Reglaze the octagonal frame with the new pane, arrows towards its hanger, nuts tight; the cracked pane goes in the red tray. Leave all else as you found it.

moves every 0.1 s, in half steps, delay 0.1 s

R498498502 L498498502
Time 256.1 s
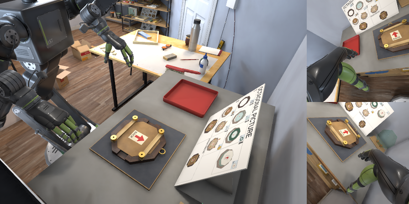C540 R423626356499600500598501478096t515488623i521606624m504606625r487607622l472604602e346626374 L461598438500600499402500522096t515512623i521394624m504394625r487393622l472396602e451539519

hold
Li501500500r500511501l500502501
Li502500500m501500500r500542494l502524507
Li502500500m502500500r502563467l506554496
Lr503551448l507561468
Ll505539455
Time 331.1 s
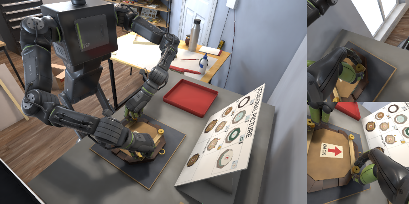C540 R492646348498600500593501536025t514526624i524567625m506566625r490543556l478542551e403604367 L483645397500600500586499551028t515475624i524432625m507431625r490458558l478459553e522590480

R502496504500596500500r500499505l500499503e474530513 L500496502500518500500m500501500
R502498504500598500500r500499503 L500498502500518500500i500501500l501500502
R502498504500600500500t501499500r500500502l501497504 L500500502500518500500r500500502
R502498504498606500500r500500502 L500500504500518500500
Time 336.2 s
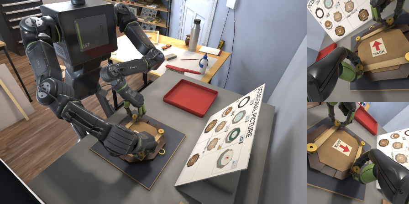C540 R492645348499600500561501579016t515531624i523563625m506562625r490543556l478542551e420593369 L483644397501600500404501528016t515468624i524438625m506437625r489457556l478458551e503606466

Le504492498
hold
R502484502500510500500 L512484499500508500500
R509464495500526500500 L533462493498522500500
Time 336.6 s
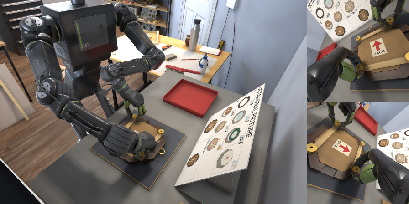C540 R492645348499600500561501579016t515531624i523563625m506562625r490543556l478542551e420592369 L483643397501600500404501528016t515468624i524438625m506437625r489457556l478458551e504605465

R520460486500552500500 L566458487498546500500
R531478477500578500500 L602480483500570500500
R537498472500594500500 L627498479502584500500
R539502470498600500500e470518495 L633504478502588500500e566458581
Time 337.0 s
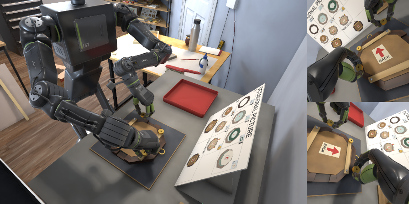C540 R496640345498600500585501552016t515531624i523563625m506562625r490543556l478542551e414595367 L496638394501600500418501557016t515468624i524438625m506437625r489457556l478458551e515598474

R535516472498592498500 L623516479498582500500e544470563
R528542479498574498500 L598538482496566500500e520490536
R518560486500550498500 L564556489496544500500
R507560495498522500500 L529560495498520500500
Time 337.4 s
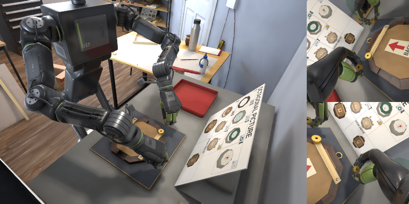C540 R504644338499600501599501490016t515531624i523563625m506562625r490543556l478542551e411599367 L521643389501600501462499593016t515468624i524438625m506437625r489457556l478458551e525592487

R498542500498506500500 L506546501
R496520504 L498522502
R498502504 L498504504498500500500
hold
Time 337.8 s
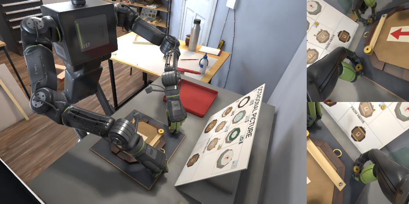C540 R504654337499600500598501480016t515531624i523563625m506562625r490543556l478542551e411603370 L525652388501600501471499596016t515468624i524438625m506437625r489457556l478458551e524596487

hold
Rt500508498i499495499m500496499 Lt500493498i499504499m500504499
Rt499500500i500499500m500499500 Lt501500500i500501500m500501500
Rt500498500i500502500m500502500 Lt500502500i500498500m500498500
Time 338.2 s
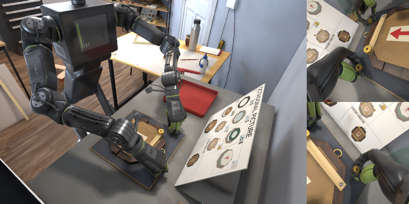C540 R505654337499600500598501480017t515531624i523563625m506562625r490543556l478542551e411603370 L525652388501600500471500596016t515469624i524437625m506437625r489457556l478458551e524596488

Rt500496500i500504500m500504500 Lt500504500i500496500m500496500
Rt501494500i500508500m500508500r500499502l500499501 Lt500506500i500493500m500493500r500501502l500501502
Rt501494500i500506500m500507500r500500504l501497503 Lt500506500i500493500m500493500r501503503l501503503
Rt500496500i500503500r500499504l500499504 Li500496500m500496500r500501505l501502505
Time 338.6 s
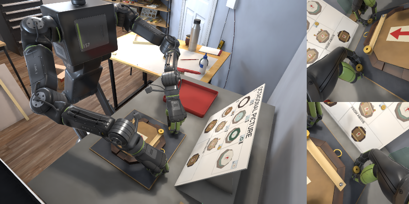C540 R505654337499600500598501480026t515526624i524568625m506566625r490543556l478542551e411603370 L525652388501600500471500596025t515473624i524433625m506433625r490457556l478459551e524596488

Rt500499500r500497504l501499503 Lr500501503
Rr500498504l501500506 Lr500499505
Rr500498504 Lr500501505l500500502
R498478502r500500502 L498484502
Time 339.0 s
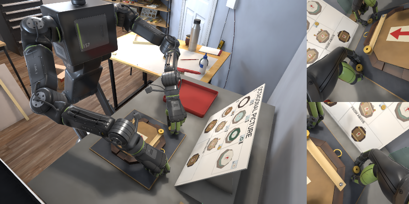C540 R505654337499600500598501480033t515523624i524571625m506571625r490540562l479539556e411603370 L525652388501600500471500596033t515477624i524429625m506429625r490459561l479461556e524596488

R498444502r500500502l500500501 L498460502r500500502l500500502
R483426512500508500500 L496440500500508500500r500500501
R454436533500520500500r500500502 L490434495500524500500l501500502
R430456553500530500500 L483440490500540500500
